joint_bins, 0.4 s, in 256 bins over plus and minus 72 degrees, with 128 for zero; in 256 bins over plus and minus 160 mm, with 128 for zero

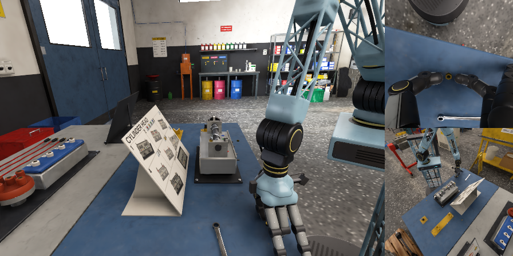R joints -61 36 6 126 -12 18 -60, 269 465 4, 0 0 -100, -73 69 0, 24, tips 0 -25 158, 30 124 157, 0 23 160, -30 124 157. Torso joints 548. Base. Camera 149 944 465, 60 -73 -33, -78 -62 -3

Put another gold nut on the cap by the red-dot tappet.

128 128 128 128 128 128 128 23 128 132 128 128 128 128 128 123 128 128 128 128 128 128 128 128
